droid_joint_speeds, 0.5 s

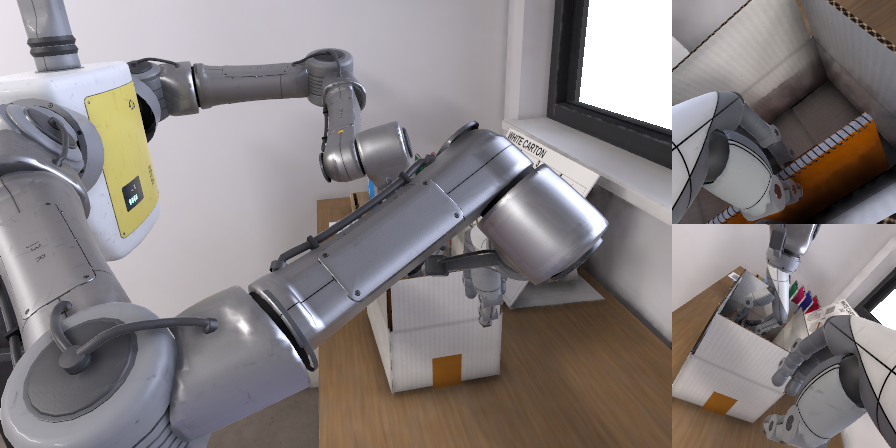R joints 40 65 -25 98 115 -72 -51, 618 -299 1022, 4 26 -97, 15 95 26, 29, tips 15 28 134, 25 74 135, 7 74 136, -11 74 131. L joints 87 27 -90 105 71 -75 101, 563 -75 936, -39 -1 -92, -92 -2 39, 4, tips 16 -37 134, 25 -57 136, 6 -58 135, -12 -57 131. Torso joints 750. Base. Camera 429 -822 1365, 3 92 -38, 99 -7 -9

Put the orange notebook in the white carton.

[0.00, 0.00, 0.00, 0.00, 0.00, 0.00, 0.00, 0.71, 0.000, 0.000, 0.000, 0.000, 0.000, 0.000, 0.000, 0.000, 0.000, 0.000, 0.000, 0.000, -0.06, -0.04, -0.15, -0.04, -0.48, 0.03, 0.17, 0.92, 0.000, 0.044, 0.014, 0.004, -0.025, 0.009, 0.000, -0.010, 0.002, 0.000, -0.014, 0.005, 0.000, 0.000, 0.000, 0.000]
